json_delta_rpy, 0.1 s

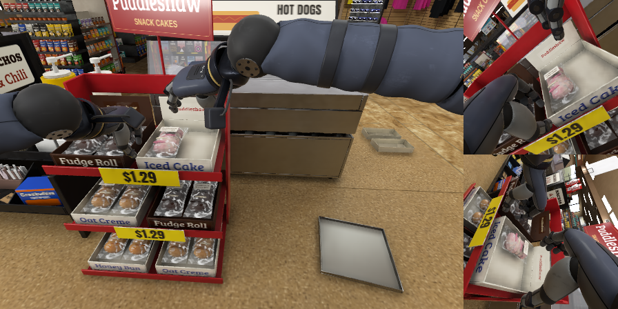R 585 106 552, 58 3 -82, 22 96 19, 90, tips 15 -6 124, 21 99 125, 4 99 125, -12 100 122, -28 99 105. L 571 255 473, 31 0 -95, -95 -1 -31, 12, tips 15 -27 125, 15 -66 125, 6 -43 74, -10 -40 66, -22 -39 60. Camera 139 6 751, 83 5 -56, 7 -100 0

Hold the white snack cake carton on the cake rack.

{"right": {"position": {"x": 7.7, "y": 11.9, "z": -6.6}, "rotation": {"roll": -0.9, "pitch": -1.1, "yaw": 2.9}, "grip": 0.92}}
